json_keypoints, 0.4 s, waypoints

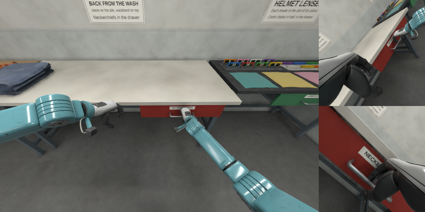R 699 -155 710, 47 0 -88, 88 0 47, 27, tips 15 25 125, 22 68 125, 4 67 125. L 511 188 896, 16 -8 -98, -89 42 -17, 43, tips 15 -18 125, 21 -75 126, 4 -75 126. Base. Head 0 42. Camera 195 0 1266, 74 0 -67, 0 -100 0
{"right": {"points": [643.1, -155.2, 816.4, 678.6, -155.0, 699.3, 720.2, -155.0, 721.5], "thumb": [15.2, 25.2, 124.5], "index": [21.6, 68.2, 125.2], "middle": [4.0, 66.5, 124.7]}, "left": {"points": [492.5, 196.7, 1014.1, 483.6, 200.7, 890.5, 539.4, 174.7, 901.4], "thumb": [14.7, -17.9, 124.6], "index": [21.1, -75.3, 125.7], "middle": [4.3, -75.5, 126.0]}, "base": [0.0, 0.0, 0.000], "head": [0.000, 0.736]}

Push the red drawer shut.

{"right": {"points": [623.3, -154.5, 846.5, 654.0, -154.9, 727.0, 704.7, -155.0, 753.8], "thumb": [15.2, 22.1, 124.4], "index": [21.6, 71.5, 125.2], "middle": [3.5, 80.0, 125.8]}, "left": {"points": [492.1, 197.5, 1013.4, 483.4, 201.4, 889.9, 538.7, 175.5, 900.7], "thumb": [14.8, -17.6, 124.6], "index": [21.0, -74.5, 125.7], "middle": [4.4, -73.9, 125.9]}, "base": [-0.1, -0.1, 0.000], "head": [0.000, 0.738]}
